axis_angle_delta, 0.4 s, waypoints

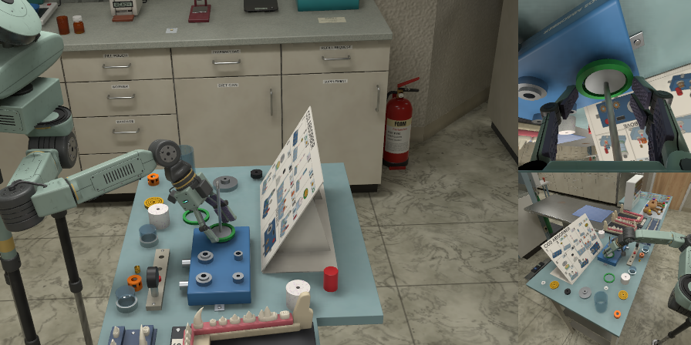R 745 -113 75, 53 2 -85, 17 98 13, 72. Base. Camera 1231 -1505 1090, -23 83 -50, 97 24 -3

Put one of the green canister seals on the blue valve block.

position: 0.0 0.0 -1.0; gripper: 7.1
base: 0.0 0.0 0.0
